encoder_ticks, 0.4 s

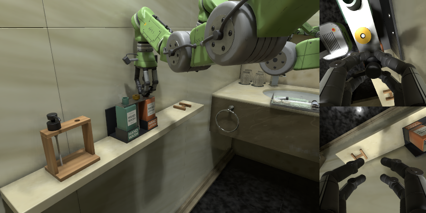R joints 7 -24 87 68 59 -147 -12, 512 -249 235, 32 -4 -95, 40 91 10, 29, tips 18 -23 147, 18 23 147, -18 22 147, -18 -22 146. L joints -27 45 19 48 58 -146 -114, 599 -63 158, -1 2 -100, 94 -33 -1, 5, tips 21 9 145, 18 -12 146, -18 -5 144, -18 7 144. Torso joints 769. Base. Camera 67 532 386, 58 -74 -35, -79 -61 -1
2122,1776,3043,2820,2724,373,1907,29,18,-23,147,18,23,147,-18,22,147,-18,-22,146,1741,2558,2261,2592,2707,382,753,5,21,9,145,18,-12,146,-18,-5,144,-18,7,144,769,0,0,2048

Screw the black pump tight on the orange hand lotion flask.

2122,1778,3042,2819,2724,373,1907,29,18,-23,147,18,23,147,-18,22,146,-18,-22,146,1740,2550,2266,2599,2703,386,760,0,18,-3,139,19,11,136,-18,10,135,-18,-10,135,769,0,0,2048
